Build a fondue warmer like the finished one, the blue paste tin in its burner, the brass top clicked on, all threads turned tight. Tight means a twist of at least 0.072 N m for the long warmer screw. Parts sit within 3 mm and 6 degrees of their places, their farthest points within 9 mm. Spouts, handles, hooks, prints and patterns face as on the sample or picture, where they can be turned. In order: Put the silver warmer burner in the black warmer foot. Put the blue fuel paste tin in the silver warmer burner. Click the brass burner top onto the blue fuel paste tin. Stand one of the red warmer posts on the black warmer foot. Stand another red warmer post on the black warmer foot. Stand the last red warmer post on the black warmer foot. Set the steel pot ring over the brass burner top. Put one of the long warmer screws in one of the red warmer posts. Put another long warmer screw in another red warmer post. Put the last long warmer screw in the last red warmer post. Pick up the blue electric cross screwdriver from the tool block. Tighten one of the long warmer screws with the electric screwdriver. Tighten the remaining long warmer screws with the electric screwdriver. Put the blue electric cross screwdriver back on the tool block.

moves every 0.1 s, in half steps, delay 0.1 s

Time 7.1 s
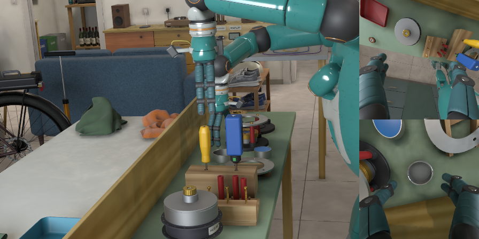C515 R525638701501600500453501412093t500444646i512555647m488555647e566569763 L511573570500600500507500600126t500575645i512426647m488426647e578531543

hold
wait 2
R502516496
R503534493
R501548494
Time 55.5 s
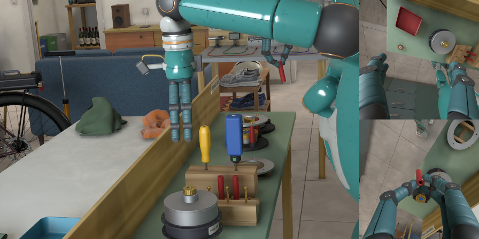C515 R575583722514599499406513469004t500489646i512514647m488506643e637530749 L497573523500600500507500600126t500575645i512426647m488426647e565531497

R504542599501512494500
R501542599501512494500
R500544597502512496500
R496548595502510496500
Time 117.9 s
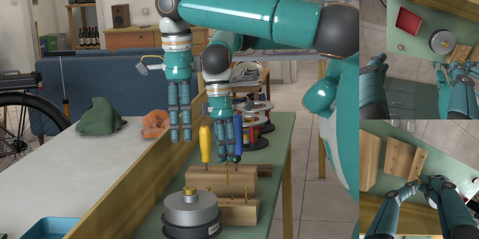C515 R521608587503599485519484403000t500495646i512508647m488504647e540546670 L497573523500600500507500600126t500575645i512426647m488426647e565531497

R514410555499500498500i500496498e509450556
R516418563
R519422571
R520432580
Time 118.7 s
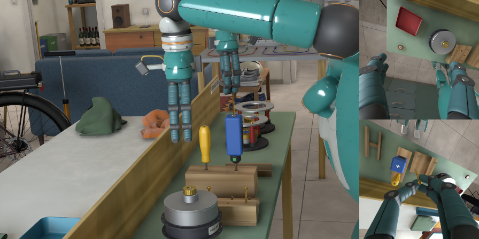C515 R529575619503599484519483403000t500495646i512507646m488504647e549530703 L497573523500600500507500600126t500575645i512426647m488426647e565531497

R525468600499498498500e546494587
R525478600e552498586
R525484603
R526486602
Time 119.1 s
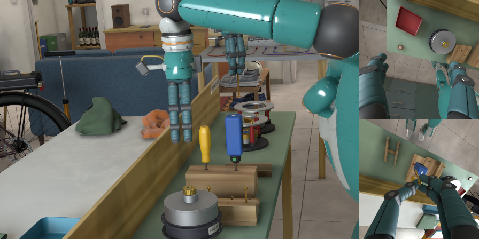C515 R534569641504598483520482404000t500495646i512507646m488504647e561530722 L497573523500600500507500600126t500575645i512426647m488426647e565530497

R527494603
R526498604
R526502604
R526506604e588506560
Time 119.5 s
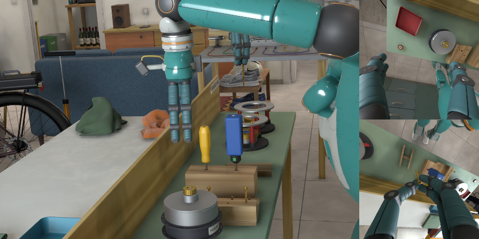C515 R540568665504598482520482404000t500495646i512507646m488504647e577533738 L497573523500600500507500600126t500575645i512426647m488426647e565531497

R527508603e596502555
R527512603
R525512595
R516508559
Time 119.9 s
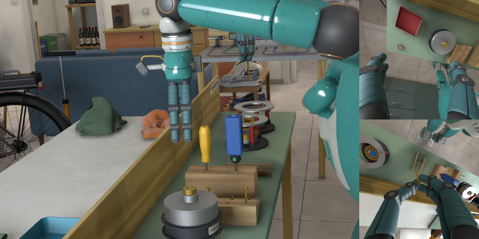C515 R546570687504598482520482404000t500495646i512507646m488504647e598533748 L497573523500600500507500600126t500575645i512426647m488426647e565531497

hold
R497500499
hold
R500502507
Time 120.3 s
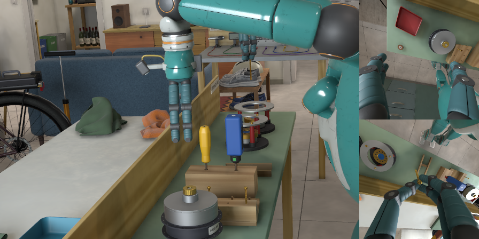C515 R547570692504598483520482404000t500495646i512507646m488504647e600533749 L497573523500600500507500600126t500575645i512426647m488426647e565531497

R512510545
R522518583
R526520602
R527524603
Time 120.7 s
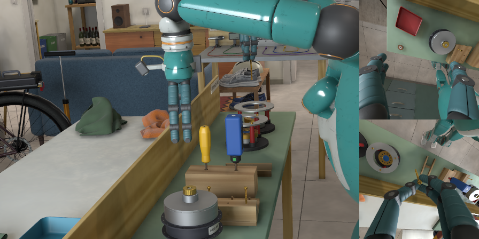C515 R549573704503598483520482404000t500495646i512507646m488504647e614533751 L497573523500600500507500600126t500575645i512426647m488426647e565531497

R525526600499498498500
R525528600
R525532600
R525534600
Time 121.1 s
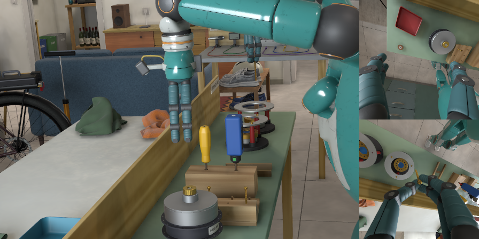C515 R555579727504598481520481404000t500495646i512507646m488504647e628531750 L497573523500600500507500600126t500575645i512426647m488426647e565531497

R525534600
R525536600
R525538595
R524540594
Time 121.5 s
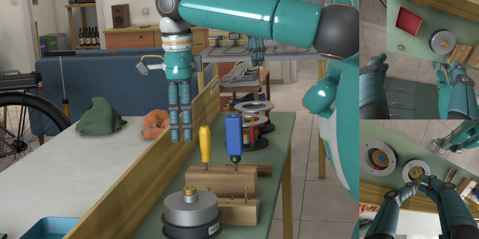C515 R560587749504598481520481404000t500495646i512507646m488504647e633529749 L497573523500600500507500600126t500575645i512426647m488426647e565531497

R524542594
R524544594
R523546592500498500500
R522550590
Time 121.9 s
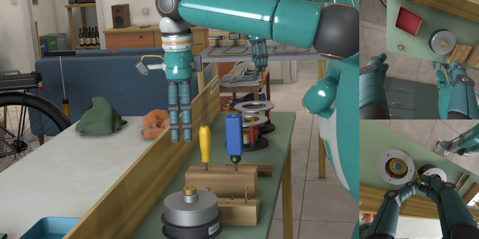C515 R565597770504598481520481404000t500495646i512507646m488504647e631531750 L497573523500600500507500600126t500575645i512426647m488426647e565531497

R521554586
R518554574502500499500
R512548549
R506538525
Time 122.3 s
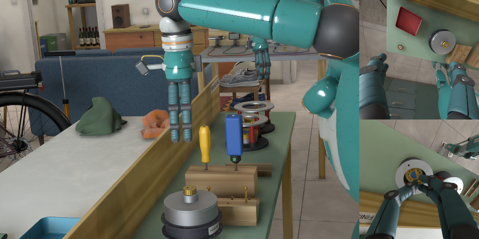C515 R570609787504598481521480404000t500495646i512507646m488504647e624535752 L497573523500600500507500600126t500575645i512426647m488426647e565531497

R502520511
hold
R500500500
hold
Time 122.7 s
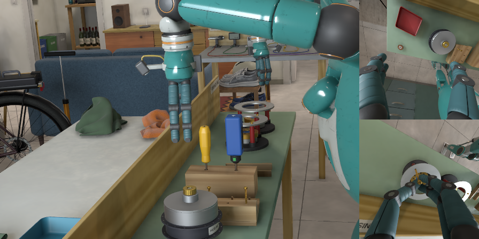C515 R570613789504598481521481404000t500495646i512507646m488504647e623536752 L497573523500600500507500600126t500575645i512426647m488426647e565531497

hold
hold
hold
R502500499502500503500
R507502496505500508500
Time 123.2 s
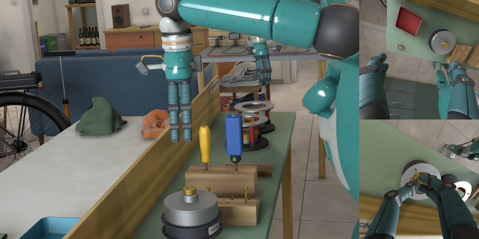C515 R570613789504598482521481404000t500495646i512507646m488504647e624535752 L497573523500600500507500600126t500575645i512426647m488426647e565531497

R508502495505500508500
R505502497503500505500
R499506498
R497506499
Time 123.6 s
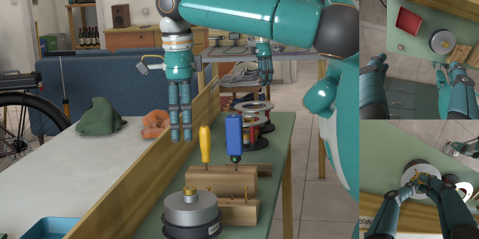C515 R571613789499599485521486403000t500495646i512507646m488504647e627533751 L497573523500600500507500600126t500575645i512426647m488426647e565531497

R497506499
R499506498
R499506498
R499504498
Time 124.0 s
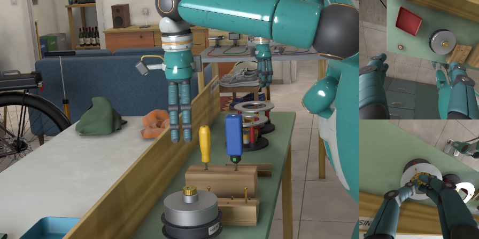C515 R571614788499599485521485403000t500495646i512507646m488504647e627534752 L497573523500600500507500600126t500575645i512426647m488426647e565531497

R500506500
R500508500
R501510502
R503510501
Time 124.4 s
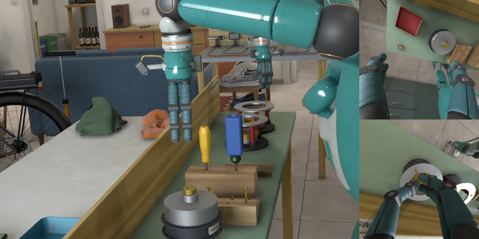C515 R571616788499599485521486403000t500495646i512507646m488504647e626534752 L497573523500600500507500600126t500575645i512426647m488426647e565531497

R500500500
hold
hold
hold
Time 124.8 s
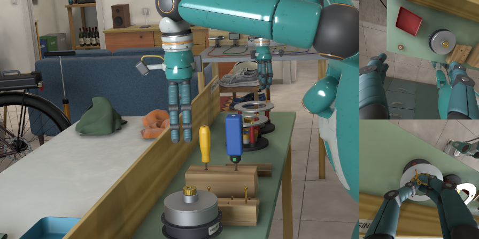C515 R571616789499599485521485403000t500495646i512507646m488504647e626534752 L497573523500600500507500600126t500575645i512426647m488426647e565531497

hold
hold
R500490500
R500480500
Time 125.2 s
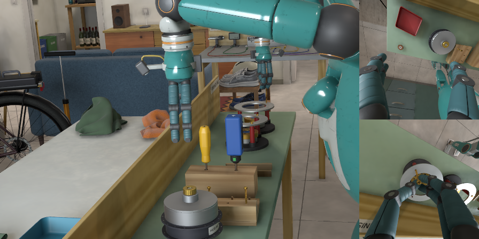C515 R571615788499599485521485403000t500495646i512507646m488504647e627534752 L497573523500600500507500600126t500575645i512426647m488426647e565531497

R498478504
R495484508
R494492506502500499500
hold
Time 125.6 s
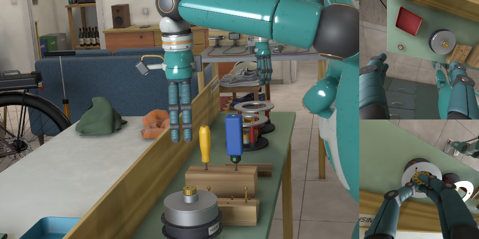C515 R570612790499599485521486403000t500495646i512507646m488504647e626534752 L497573523500600500507500600126t500575645i512426647m488426647e565531497

R500500500
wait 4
R502500499
R504502495502500499500
R507504493503500498500
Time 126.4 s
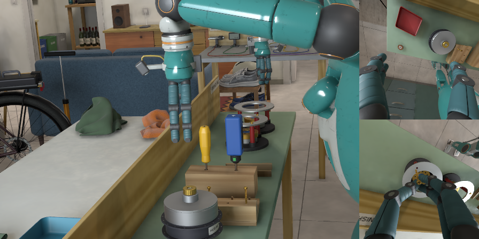C515 R570612789499599486521486403000t500495646i512507646m488504647e627533751 L497573523500600500507500600126t500575645i512426647m488426647e565531497

R506504494503500498500
R502506496
R500506500
R500506500
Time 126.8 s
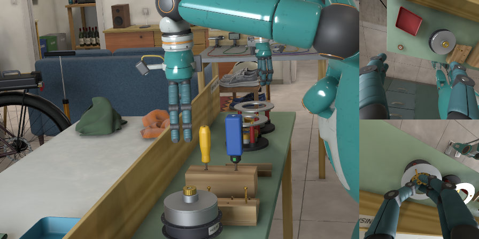C515 R571613788501599488521488403000t500495646i512507646m488504647e628533751 L497573523500600500507500600126t500575645i512426647m488426647e565531497

R499506498
R497506499
R497506499
R499506498
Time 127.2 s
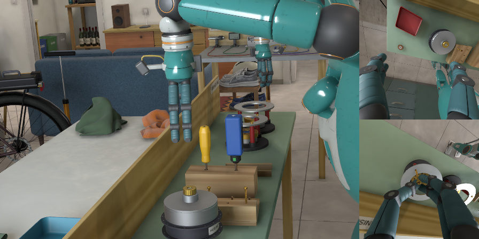C515 R571614788501599487521488403000t500495646i512507646m488504647e627533751 L497573523500600500507500600126t500575645i512426647m488426647e565531497

R500506500
R500506500
R500508500
R502510499
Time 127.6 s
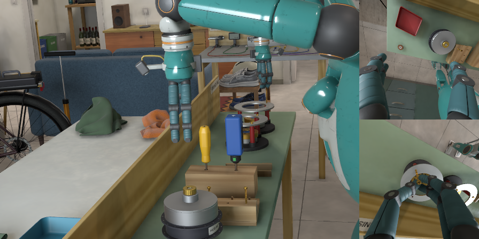C515 R571616788501599488521488403000t500495646i512507646m488504647e627534752 L497573523500600500507500600126t500575645i512426647m488426647e565531497

R503508501
hold
hold
R500514500
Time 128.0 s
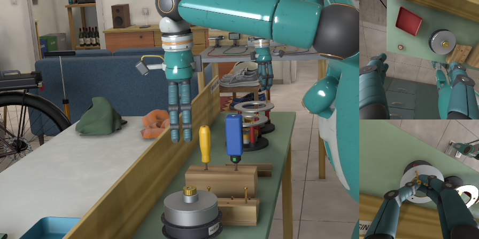C515 R571617788501599488521488403000t500495646i512507646m488504647e627534752 L497573523500600500507500600126t500575645i512426647m488426647e565531497

R498528501
R500536500
R500540500
R500536500
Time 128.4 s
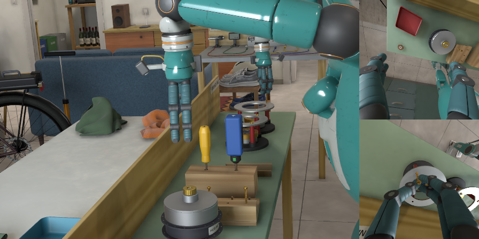C515 R571623788501599487521488403000t500495646i512507646m488504647e625536752 L497573523500600500507500600126t500575645i512426647m488426647e565531497

R500530500
R500518500
hold
hold
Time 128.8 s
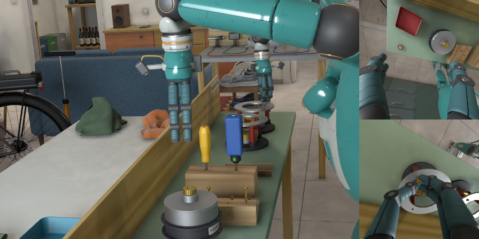C515 R571629788501599487521488403000t500495646i512507646m488504647e623537753 L497573523500600500507500600126t500575645i512426647m488426647e565531497

R500498500i500498500
Rt500499499i500501500m500501499
R500496500t500491500i500507501m500508500
Rt500486500i500510500m500513500
